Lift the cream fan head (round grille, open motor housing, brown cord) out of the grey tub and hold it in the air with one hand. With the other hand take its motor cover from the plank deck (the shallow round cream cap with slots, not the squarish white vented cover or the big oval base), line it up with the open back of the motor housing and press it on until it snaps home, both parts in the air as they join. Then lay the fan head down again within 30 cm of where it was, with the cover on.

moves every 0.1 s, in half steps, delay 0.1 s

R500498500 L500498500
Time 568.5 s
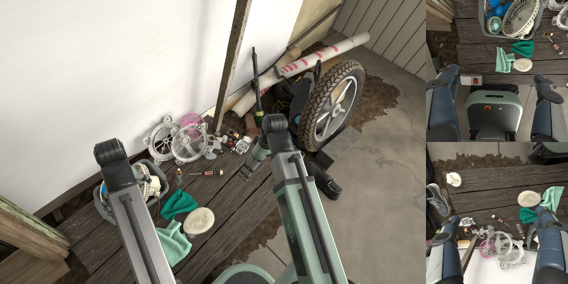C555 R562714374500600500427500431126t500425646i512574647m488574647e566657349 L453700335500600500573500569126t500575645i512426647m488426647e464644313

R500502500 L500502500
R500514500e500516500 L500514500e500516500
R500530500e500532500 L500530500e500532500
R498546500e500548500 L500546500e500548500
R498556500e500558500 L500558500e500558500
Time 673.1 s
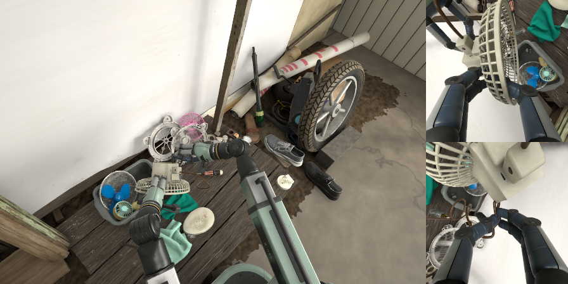C555 R488714379416552515450415513000t500496645i512508647m488509646e549686346 L473707346497563578471574439000t500495639i512479649m488485645e485675277

R515508514487514501500
R509496516509502498500
R502486519524490495500
R499482520532484493500
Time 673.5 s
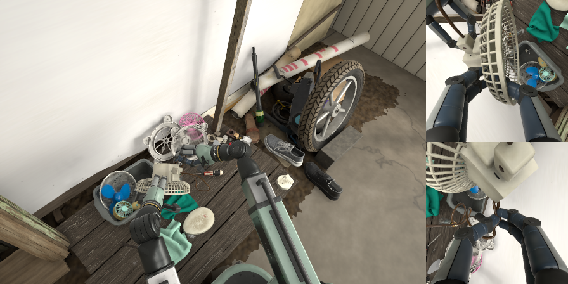C555 R489715378416552516451415520000t500496645i512507647m488509646e549686346 L473707346498564577471573439000t500495639i512480649m488485645e485675277

R497480520537482492500
R496478518539482493500
R496478516539480493500
R495476513539480493500
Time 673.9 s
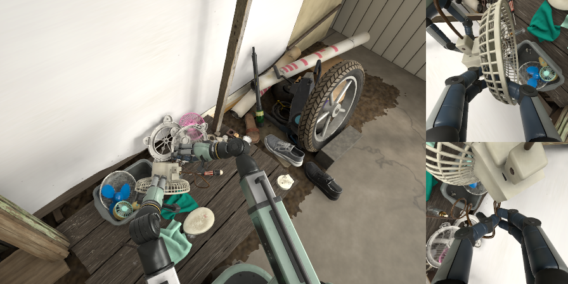C555 R487712379416552516447416495000t500496645i512508647m488509646e547684347 L473706346497563578471574439000t500495639i512479649m488485645e485675277

R495476511539480493500
R496476509538480494500
R496478509536482494500
R496480509532484495500
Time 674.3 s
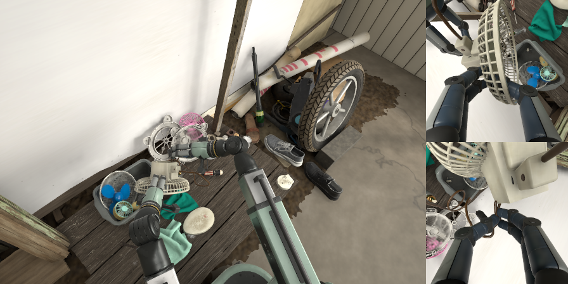C555 R485709379416552516446422469000t500496645i512508647m488508646e546681347 L473706346497562579472575440000t500495639i512478649m488485645e485675276

R498482510521490497500
hold
hold
hold
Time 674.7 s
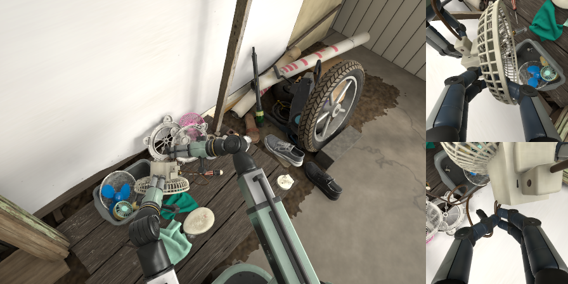C555 R485707379416552516446427457000t500496645i512508647m488507646e545680347 L473705346496561579472575440000t500495638i512478649m488485645e485675276

R506494512496506501500
R507498512487510503500
R509504512476516505500
R511508513470520507500
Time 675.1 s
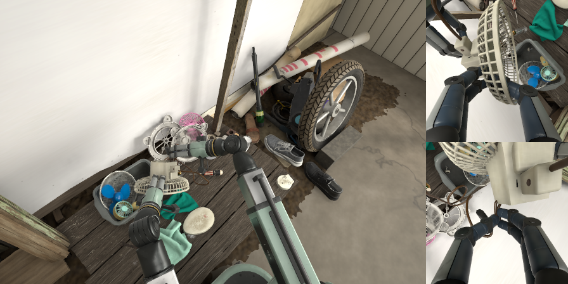C555 R485708379416553515446425463000t500496645i512508647m488508646e546681347 L473706346496561579472575440000t500495639i512478649m488485645e485675276

R513510513465524508500
R514512511465524508500
R515516506469522509500
R515522497473520510500
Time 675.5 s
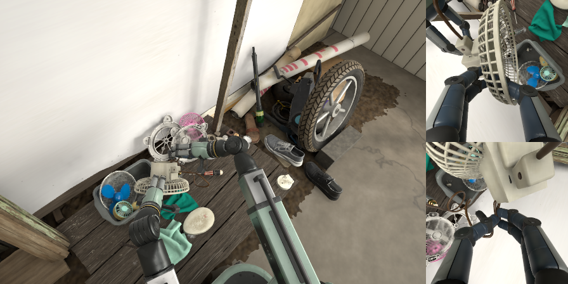C555 R486711379416552515446417486000t500496645i512508647m488508646e547684347 L473706346497562578472575440000t500495639i512479649m488485645e485675276

R516526491475518511500
R515528489477518511500
R514528485477516511500
R512528482477516511500
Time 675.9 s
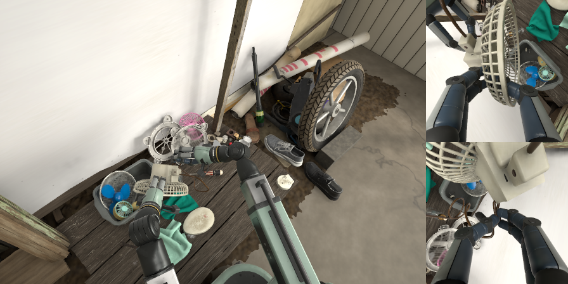C555 R488716376414549516451413505000t500496645i512507646m488509646e550690343 L473707345497563577471573439000t500496639i512481648m488486645e485675276

R511528480476516513500
R509528479476516513500 Li500531484m500524488
R507528477475516513500
R506528475475516511500i500473484
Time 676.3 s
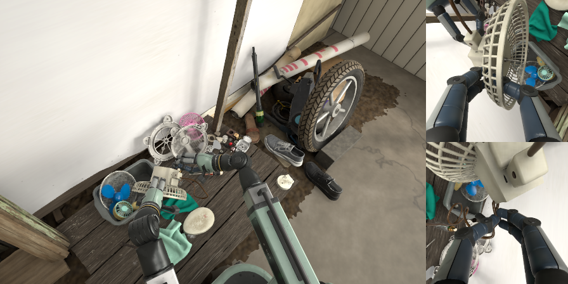C555 R489721372412544517459411521000t500496645i512507646m488509646e552696338 L473707345497564577471573438000t500495639i512483648m488485645e485675276

R504526474475514511500 Li500529485m500525487
R502524472475510509500
R501520478478508507500 Lt500481486i500527486
R502516482482504506500
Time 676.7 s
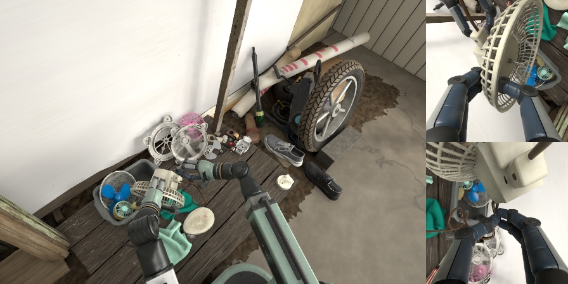C555 R490725368411541517467413537000t500496645i512507646m488509647e554701333 L472707344497564577470573438000t500495638i512485647m488484646e484675276

R500508490489502504500
Li500526487m500527485
hold
hold
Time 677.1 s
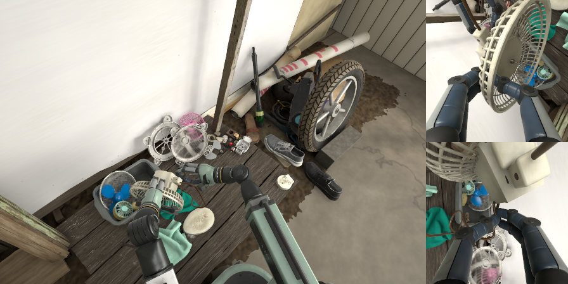C555 R490727366410541516469415543000t500496645i512507646m488509646e554702333 L472707344497565576470572438000t500495638i512485648m488484646e484674276

hold
hold
Rt500530478i500476485m500474485
Rt500512490i500492493m500489493
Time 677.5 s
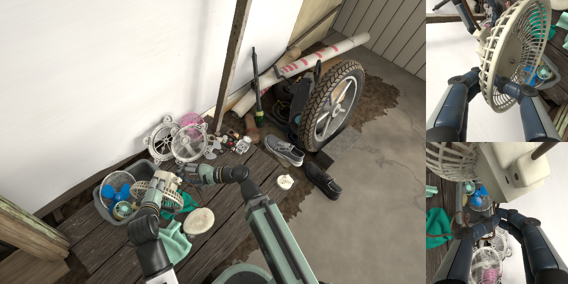C555 R490727366410541516469415543000t500496645i512507646m488509646e554702333 L472707344497565576470572438000t500495638i512485648m488484646e484674276

Rt500484500i500515500m500512500
Rt500470502i500525501m500523501 Li500525487m500528484
Rt500468502i500527501m500526501
Rt500480500i500516500
